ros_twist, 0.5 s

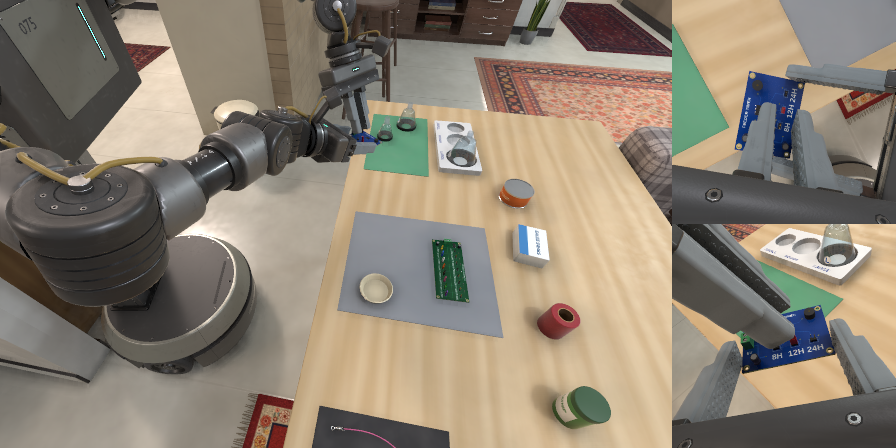R 665 -53 143, 69 59 -42, 64 -76 -1, 69. L 672 -44 171, 27 -32 -91, -77 -64 0, 14. Camera 608 -630 536, 2 65 -76, 100 -2 1

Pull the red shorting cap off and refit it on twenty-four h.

right_twist: {linear: {x: 0.000, y: 0.000, z: 0.000}, angular: {x: 0.00, y: 0.00, z: 0.00}}
right_gripper: {position: 0.059}
left_twist: {linear: {x: 0.005, y: -0.008, z: -0.027}, angular: {x: -0.02, y: -0.01, z: 0.02}}
left_gripper: {position: 0.014}
